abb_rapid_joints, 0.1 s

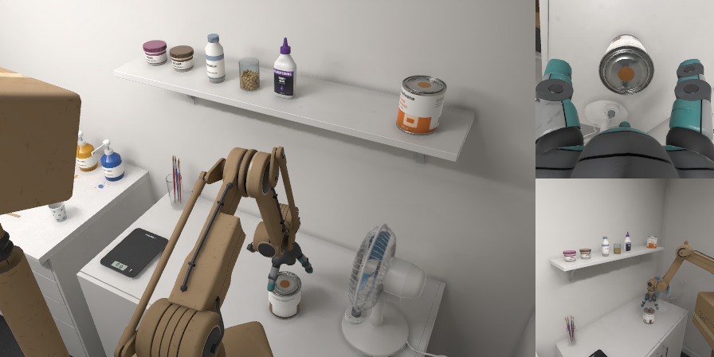R joints 36 70 157 0 90 10, 490 -339 189, 0 0 -100, 69 -72 0, 133, tips 0 -80 119, 69 40 120, -70 40 119. Torso joints 457. Camera -518 -15 1328, 77 -21 -60, -28 -96 -2
MoveAbsJ [36.4,70.1,157.4,0.1,90.1,10.0], vmax, fine, tool0;
g_MoveTo 132.8;
Set_thumb [0.0,-80.2,119.5];
Set_index [69.3,40.0,119.8];
Set_middle [-69.6,40.2,119.3];
Set_torso [457.5];

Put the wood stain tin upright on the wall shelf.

MoveAbsJ [36.4,68.8,156.9,0.1,90.1,10.0], vmax, fine, tool0;
Set_thumb [0.0,-79.5,119.9];
Set_index [69.3,39.8,119.8];
Set_middle [-68.8,39.9,119.4];
Set_torso [437.8];
